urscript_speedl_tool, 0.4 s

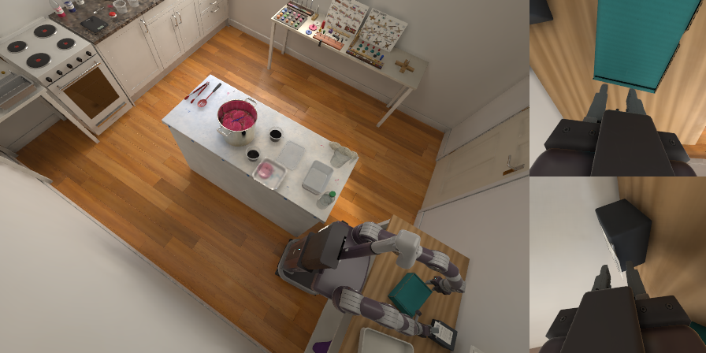R 1166 1553 -315, 96 25 -10, -23 96 14, 31. L 1185 1497 -71, 9 99 -5, -63 10 77, 36. Base. Camera 1635, 7 91 40, 100 -8 0

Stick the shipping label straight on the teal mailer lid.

speedl(in_tool([0.000, -0.010, 0.009, 0.00, 0.00, 0.00]), a=5) # right
rq_move(255) # right
speedl(in_tool([0.000, -0.001, 0.001, 0.00, 0.00, 0.00]), a=5) # left
rq_move(157) # left
set_base([0.000, 0.000, 0.000])
